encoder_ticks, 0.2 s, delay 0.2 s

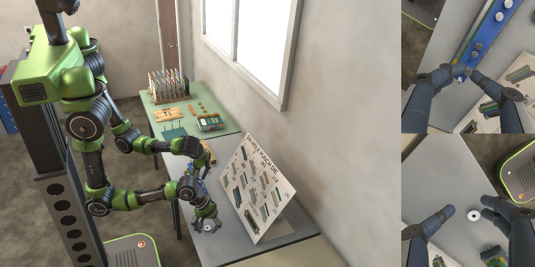R joints 19 -12 119 -9 -67 -167, 422 -357 891, 0 0 -100, -85 52 0, 38, tips 0 -28 145, 12 27 146, -12 27 146. L joints -47 21 88 -37 -96 -116, 482 -119 947, -3 1 -100, 90 44 -3, 15, tips 0 11 145, 12 -12 145, -12 -30 147. Torso joints 688. Base. Camera 167 -1119 1935, 25 78 -57, 95 -32 -2
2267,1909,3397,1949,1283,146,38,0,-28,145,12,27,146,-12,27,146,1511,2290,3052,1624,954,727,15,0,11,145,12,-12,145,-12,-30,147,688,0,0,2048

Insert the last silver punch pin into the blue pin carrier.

2267,1909,3398,1949,1283,146,38,0,-28,145,12,27,146,-12,27,146,1513,2296,3034,1628,956,728,0,0,8,144,12,-9,144,-12,-30,147,688,0,0,2048
